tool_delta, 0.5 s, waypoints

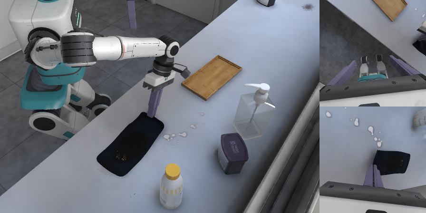R -31 776 649, -22 92 -31, -54 -38 -75, 2. L -111 574 979, 0 100 0, 12 0 -99, 128. Camera 816, 0 75 66, 100 0 0

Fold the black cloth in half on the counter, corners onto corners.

R499448481500500500498
